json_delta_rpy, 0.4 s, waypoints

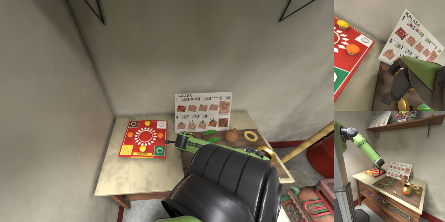R 313 -466 851, -4 -3 -100, 44 -90 1, 68, tips 15 5 124, 24 89 125, 6 88 126, -10 40 66. Base. Head -50 45. Camera 102 -63 1592, 46 -54 -71, -77 -64 0

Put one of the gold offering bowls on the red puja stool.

{"arm": {"position": {"x": -104.8, "y": -46.9, "z": -30.8}, "rotation": {"roll": 0.8, "pitch": -3.5, "yaw": -20.7}, "grip": 0.72, "thumb": {"thumb_x": 0.1, "thumb_y": -0.2, "thumb_z": 0.0}, "index": {"index_x": 0.0, "index_y": 0.3, "index_z": 0.0}, "middle": {"middle_x": 0.0, "middle_y": 0.2, "middle_z": 0.0}, "ring": {"ring_x": 0.0, "ring_y": -0.2, "ring_z": -0.7}}}
